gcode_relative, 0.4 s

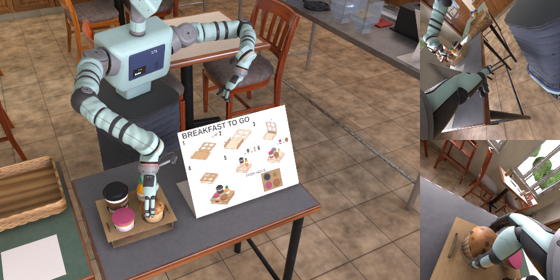R 696 -401 865, 0 0 -100, 70 -71 0, 63, tips 13 -1 105, 17 74 105, 4 75 106. L 407 244 883, -1 10 -99, -14 98 10, 0, tips 54 -81 67, 19 -56 81, 4 -58 86. Base. Camera 1526 -914 1853, -59 54 -60, 67 74 1

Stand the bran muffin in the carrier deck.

T1 G91 G1 X0.2 Y-0.4 Z-23.7 A0.0 B0.0 C0.0 S47.5
